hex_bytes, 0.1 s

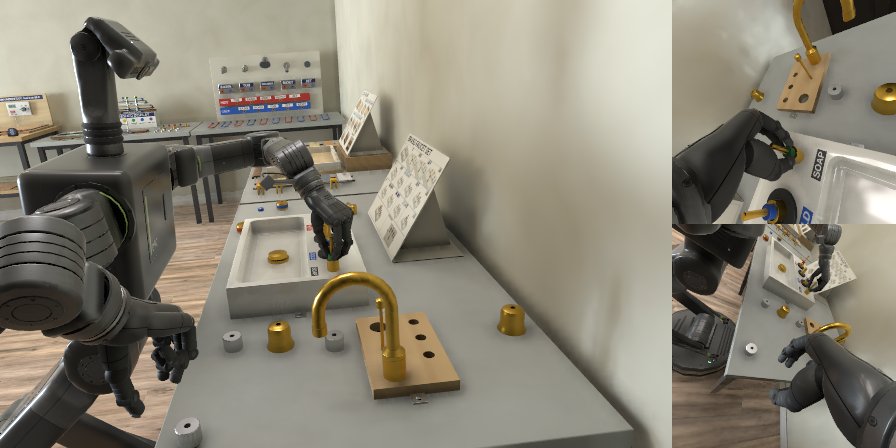R -228 341 452, 1 100 1, 30 -1 95, 42, tips 15 18 124, 24 76 125, 6 76 125, -10 40 66, -22 39 60. L -33 403 964, 2 100 0, -77 1 64, 11, tips 15 -32 124, 24 -58 125, 6 -58 126, -10 -43 56, -22 -42 51. Base. Camera 519, -2 33 94, 100 6 0

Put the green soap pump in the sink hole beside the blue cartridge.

8008008008008008008FC800800800800800800800800800800800800800800800800800800800800800D9F7FE81F8057FC7EF8037FF7E9802800800800800800800800800800
